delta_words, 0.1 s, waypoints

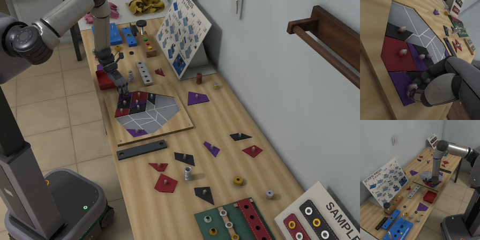R -258 980 1220, 1 100 -1, 65 -1 -76, 1, tips 13 30 105, 13 51 106, 5 36 58, -8 35 51. Base. Camera 1002, -1 68 73, 100 1 0

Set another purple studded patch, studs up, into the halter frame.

R down 3 open 1t500499500i500501500m500500500r500500499 B500500500
